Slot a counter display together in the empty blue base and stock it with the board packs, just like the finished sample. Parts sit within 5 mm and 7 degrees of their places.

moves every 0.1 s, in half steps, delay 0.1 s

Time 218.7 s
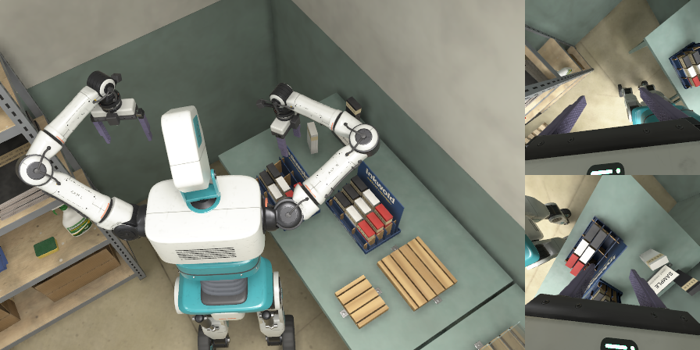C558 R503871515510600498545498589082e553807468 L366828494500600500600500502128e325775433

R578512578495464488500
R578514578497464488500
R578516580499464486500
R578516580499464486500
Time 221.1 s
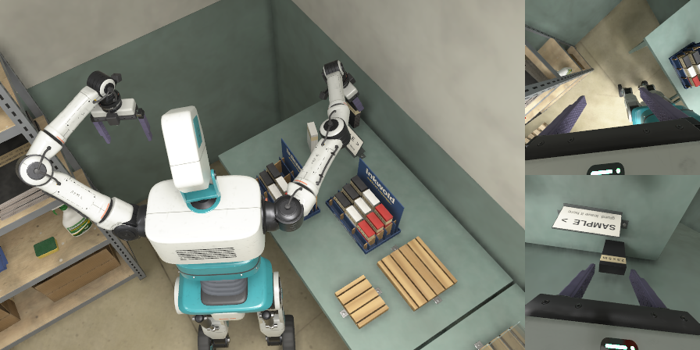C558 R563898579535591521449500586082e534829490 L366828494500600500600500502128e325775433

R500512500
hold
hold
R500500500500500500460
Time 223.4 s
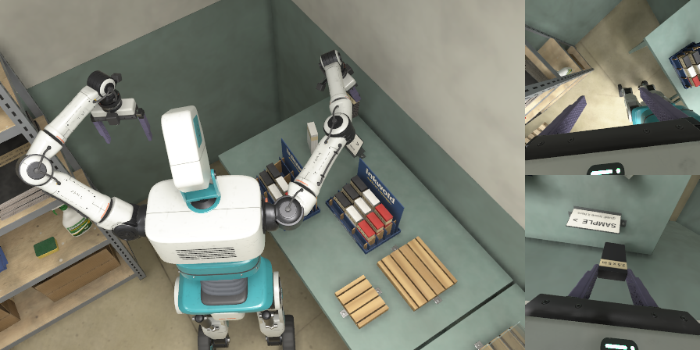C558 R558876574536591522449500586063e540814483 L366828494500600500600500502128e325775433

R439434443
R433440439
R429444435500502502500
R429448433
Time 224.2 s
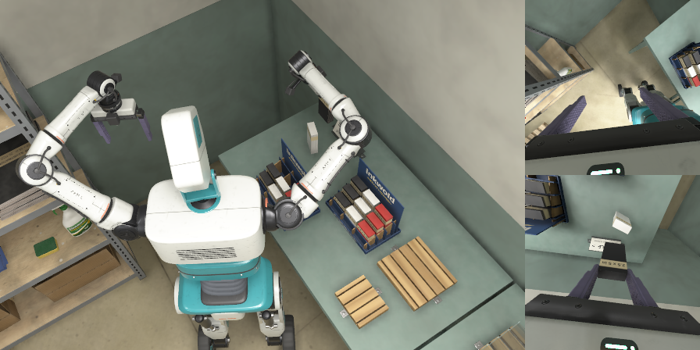C558 R529852547535591522450499586063e547800470 L366828494500600500600500502128e325775433

R423466430e490470490
R421470430498502502500e483462489
R421474430e475454487
R420476428e471456487
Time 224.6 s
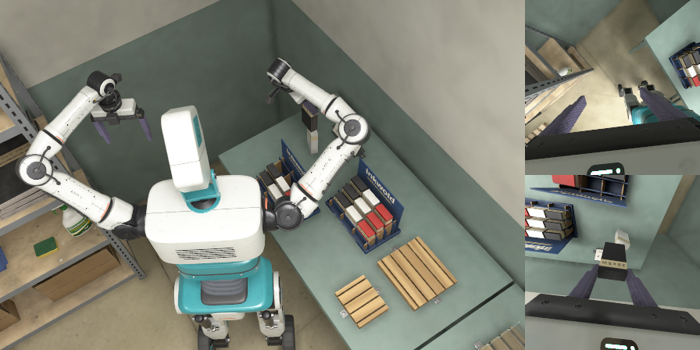C558 R513845531535591521451499587063e544791467 L366828494500600500600500502128e325775433

R418484426e465450484
R420492428500502500500e461452488
R429506437e466468498
R441524449e474484507
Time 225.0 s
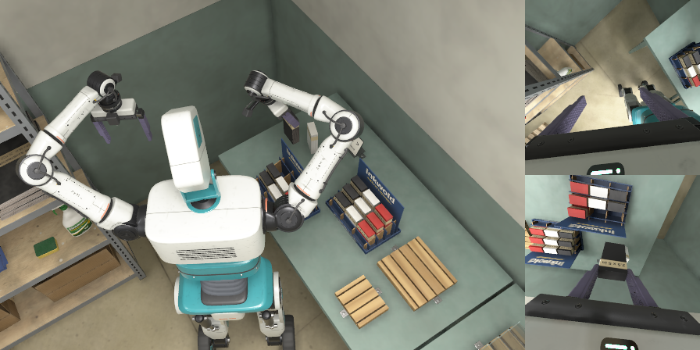C558 R496842516536591522451498587063e537782465 L366828494500600500600500502128e325775433

R462546468e485498513
R481564485e495510518
R494584494e501522524
R498592500e501526528
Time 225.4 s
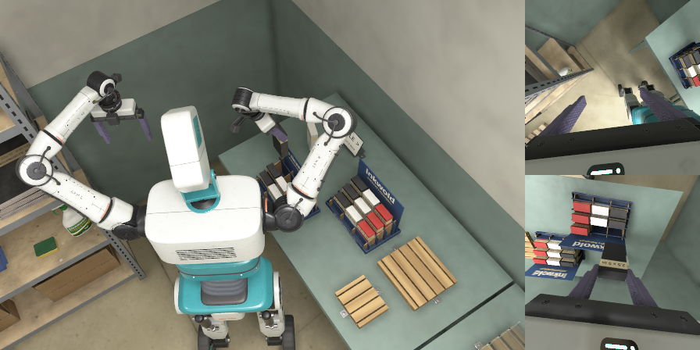C558 R489853510536591521451499587063e535784469 L366828494500600500600500502128e325775433

R500576500
R498550498e503526522
R498524498
hold
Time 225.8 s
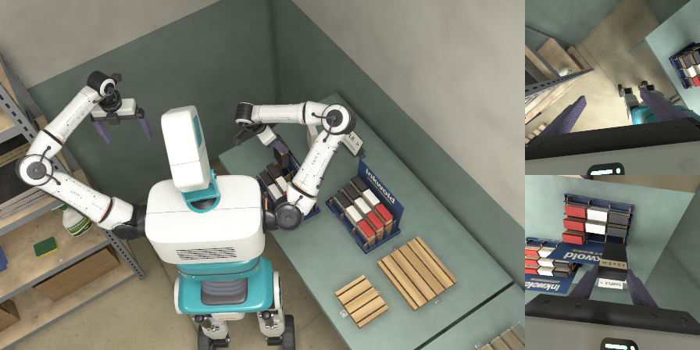C558 R489868510536591521451499587063e535789473 L366828494500600500600500502128e325775433

hold
hold
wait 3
R498516500
R496534498
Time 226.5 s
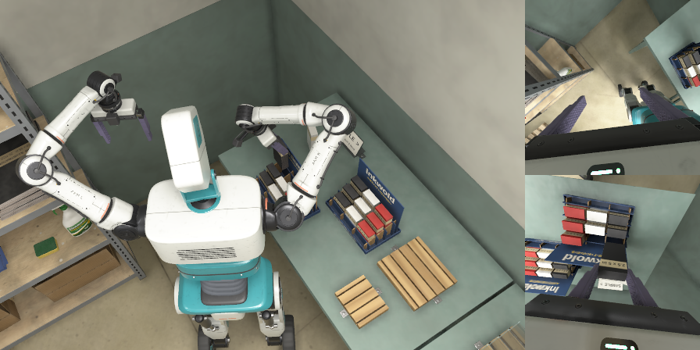C558 R489868510535591521451499587063e535789474 L366828494500600500600500502128e325775433

R496542498
R498540500
R502538500
R504536500
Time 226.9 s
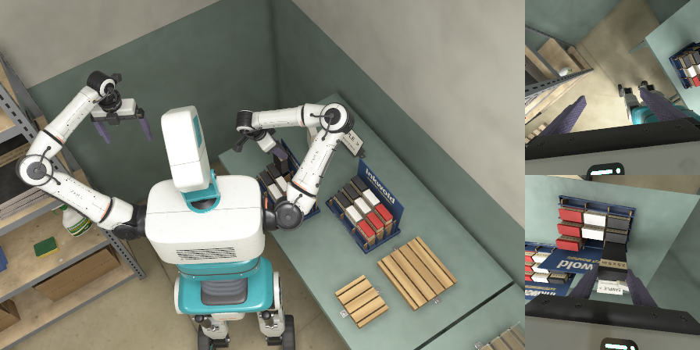C558 R489877510536591521451499587063e534793477 L366828494500600500600500502128e325775433

R502542502
R500548500
R498550498e491518518
R498548500e491516516
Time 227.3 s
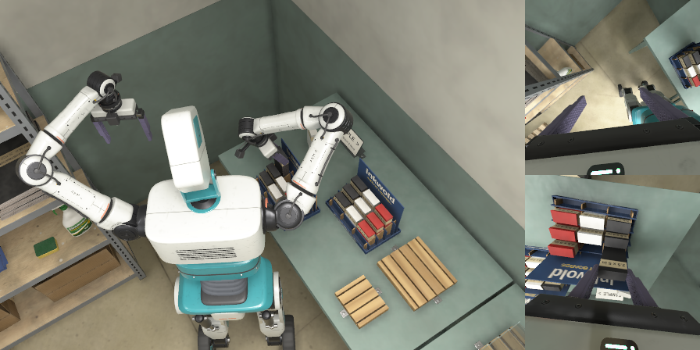C558 R489887510536591521451499587063e532797481 L366828494500600500600500502128e325775433

R500548500e491518516
R500546500e493520516
R500536500e495516512
R500520500
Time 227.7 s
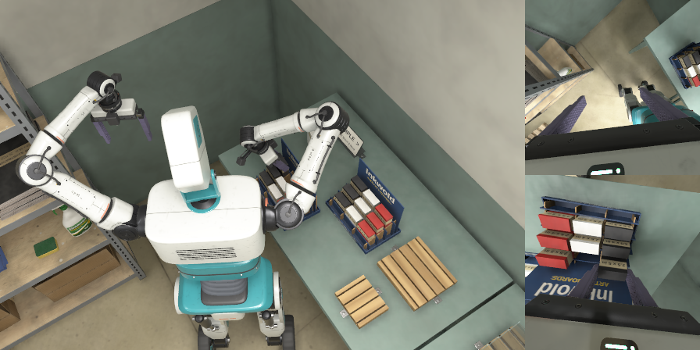C558 R489897510536591521451499587063e530801485 L366828494500600500600500502128e325775433

R498508500
hold
R500500500
hold
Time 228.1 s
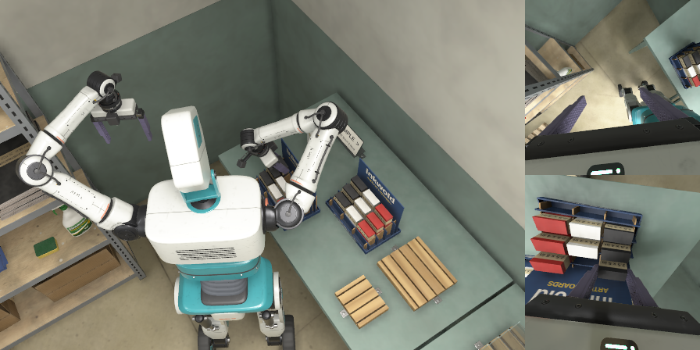C558 R489899510536591521451499587063e530802485 L366828494500600500600500502128e325775433

R500500500500500502511
hold
hold
hold
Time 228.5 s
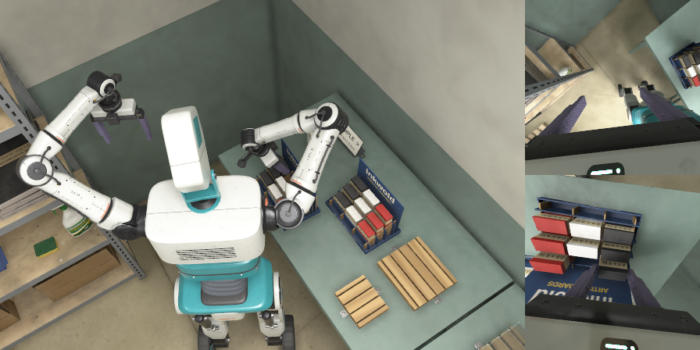C558 R489899510535591521451499587074e530802485 L366828494500600500600500502128e325775433

hold
hold
R500484500
R500464500
R500438500
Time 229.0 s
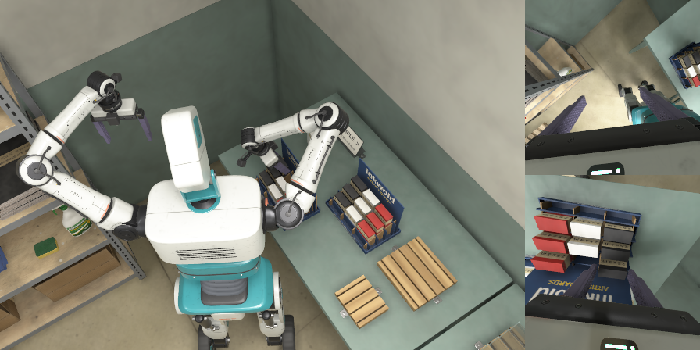C558 R489895510535591521451499587074e531800483 L366828494500600500600500502128e325775433

R502420500
R502410502
R504410506498496500500e516464463
R513428517496484502500e528480463
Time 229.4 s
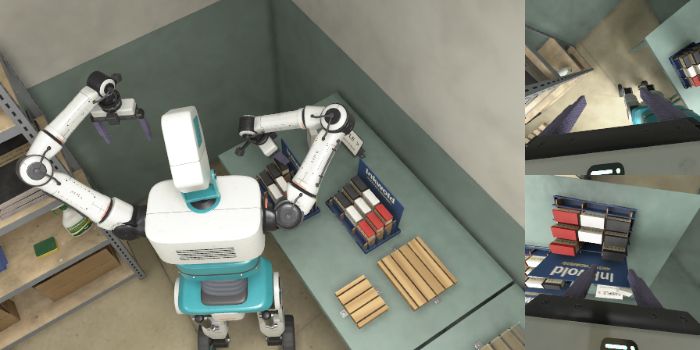C558 R489877510534592521450499587074e535793476 L366828494500600500600500502128e325775433

R521452529494474506470e544502466
R528476537492468508500
R530490541492466508500
R530502541492464508500
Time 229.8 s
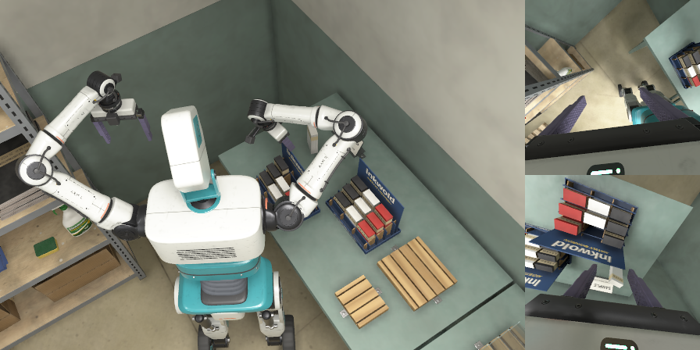C558 R495870518524595523432499573052e545796469 L366828494500600500600500502128e325775433

R528506541492464506500
R530510539492464506500
R530514537492464506500
R530518537490466504500
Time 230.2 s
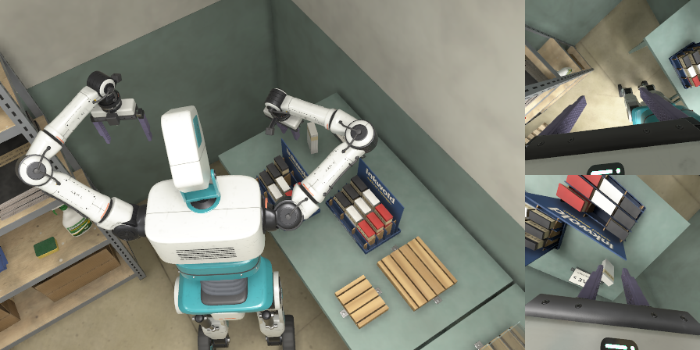C558 R501872526512597521415499552044e553803466 L366828494500600500600500502128e325775433

R530520537490466504500
R530520537490464504500
R532522537490464502500
R532524537490464502500e495510512
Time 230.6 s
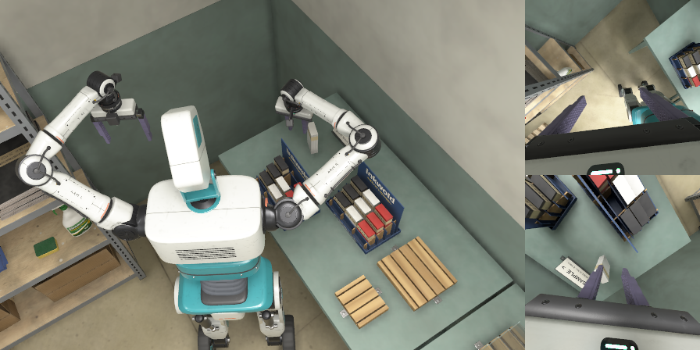C558 R508876534504599515404500528044e554809467 L366828494500600500600500502128e325775433

R532526535488464501500
R532526535488466501500
R532528535490466500500
R534530536490464498500
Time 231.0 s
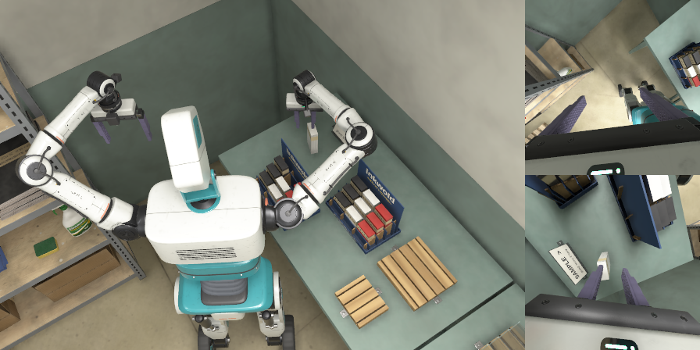C558 R515882542500600506400500502044e551811472 L366828494500600500600500502128e325775433

R532532535490466498500
R523534527492474498500
R517532517496482498500
R508518508
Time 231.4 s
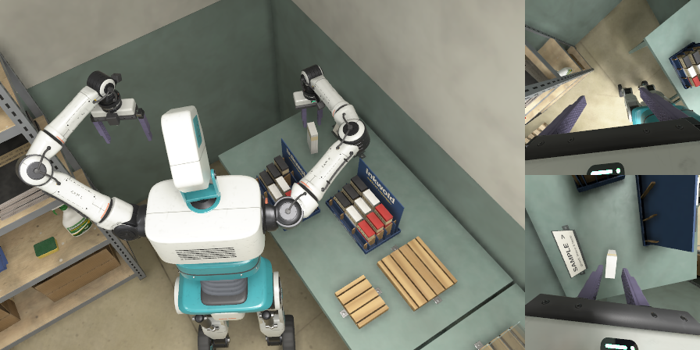C558 R520889548500600500402500482044e547816478 L366828495500600500600500502128e325775433

hold
R500500500
hold
R500502500500500500500
R500514500500498500500
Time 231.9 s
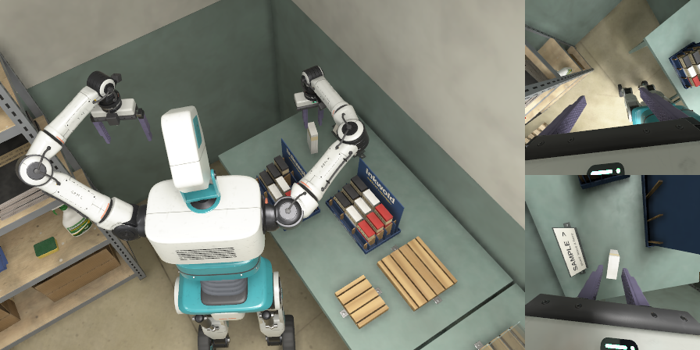C558 R520890548500600500402500481044e547816478 L366828494500600500600500502128e325775433

R498528502500496500500
R498538502
R500542500
R500536500
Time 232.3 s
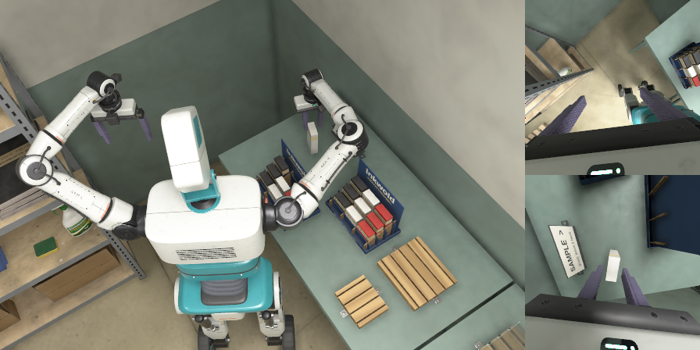C558 R520896549500600500402500480044e547819479 L366828494500600500600500502128e325775433

R500526500
R500512500
hold
R500500500
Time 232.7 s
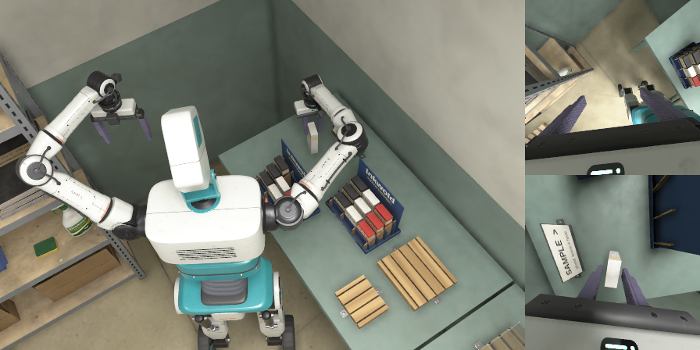C558 R520901548500600500402500480044e547820480 L366828494500600500600500502128e325775433

R500500500500500500460
R500500500500500500460
R500500500500500500460
R500500500500500500466
